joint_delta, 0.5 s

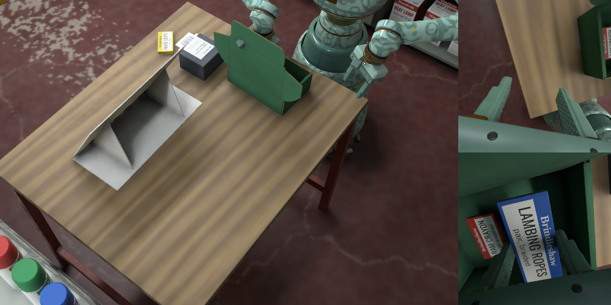R joints 81 13 -85 77 107 -107 102, 518 -40 91, 0 -2 -100, -7 -100 2, 53. L joints 91 64 -86 109 111 -87 43, 499 289 182, 20 -19 -96, -46 -88 8, 60. Torso joints 312. Base. Camera 1593 639 1459, -44 -33 -84, -61 80 1

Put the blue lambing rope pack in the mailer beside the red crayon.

R424476494430396584427497 L500500500500500501499500 B500500500
